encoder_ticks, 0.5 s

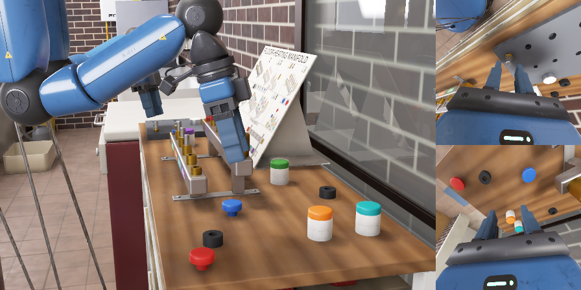R joints 17 -4 124 -1 -105 2, 423 -325 1044, 24 -9 -97, 34 94 0, 52. L joints 48 -7 114 16 -107 -84, 331 408 979, 20 -17 -97, 65 76 0, 30. Torso joints 834. Base. Camera 245 -1114 1261, 17 95 -25, 98 -19 -2
2246,1997,3463,2040,852,2073,52,2594,1973,3348,2227,833,1096,30,834,0,0,2048

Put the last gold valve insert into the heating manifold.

2246,1997,3463,2040,852,2073,52,2594,1963,3299,2224,895,1079,0,834,0,0,2048
